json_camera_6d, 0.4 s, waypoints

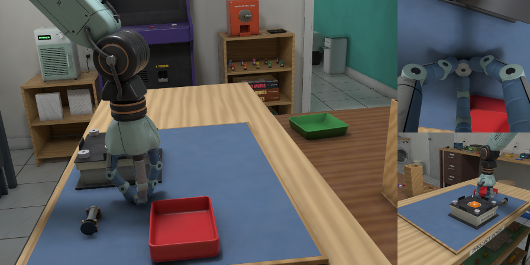R -108 111 758, 6 94 35, 98 1 -20, 16, tips 0 -16 147, 14 8 146, -14 7 146. Base. Camera 388, -6 -94 -35
{"arm": {"position": [-0.108, 0.111, 0.758], "rotation": [0.189, -0.354, 0.916, 0.980, 0.012, -0.198], "gripper": 0.016, "thumb": [0.000, -0.016, 0.147], "index": [0.014, 0.008, 0.146], "middle": [-0.014, 0.007, 0.146]}, "base": [0.000, 0.000, 0.000]}

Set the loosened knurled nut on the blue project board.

{"arm": {"position": [-0.107, 0.111, 0.758], "rotation": [0.187, -0.354, 0.916, 0.981, 0.011, -0.196], "gripper": 0.016, "thumb": [0.000, -0.017, 0.147], "index": [0.015, 0.008, 0.146], "middle": [-0.015, 0.008, 0.146]}, "base": [0.000, 0.000, 0.000]}
